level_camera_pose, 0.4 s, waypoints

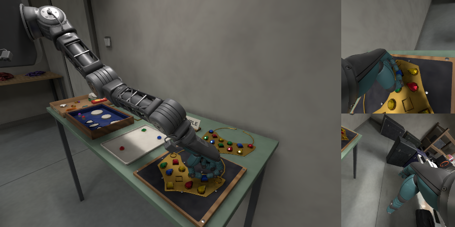R -477 190 393, 0 100 0, 44 0 -90, 96, tips 15 -12 123, 21 106 124, 4 106 125, -13 107 122. L 93 375 396, -1 100 1, -100 -1 -5, 5, tips 18 -32 107, 19 -59 108, 7 -45 62, -11 -43 56. Base. Camera 394, -1 39 92, 100 2 0
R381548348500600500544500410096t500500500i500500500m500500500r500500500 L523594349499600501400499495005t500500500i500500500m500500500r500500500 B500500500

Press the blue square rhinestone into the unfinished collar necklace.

R380547348 L522598350500600501400500496000t500492495i501508496
